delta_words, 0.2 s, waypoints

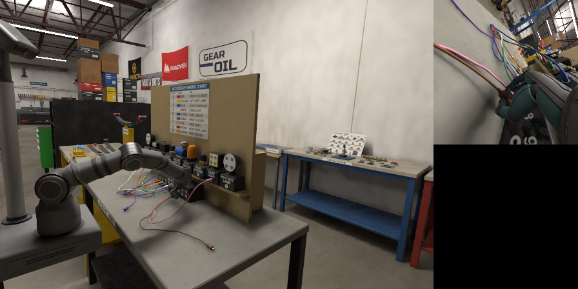R -218 479 1195, 3 95 32, -69 -21 69, 4, tips 14 26 91, 16 49 91, 5 38 52. Base. Camera 1383, 1 15 99, 100 -4 0

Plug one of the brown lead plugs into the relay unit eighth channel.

R right 12 down 1 away 7 tipnear 1 close 4t501510496i502491495m500500500 B500500500
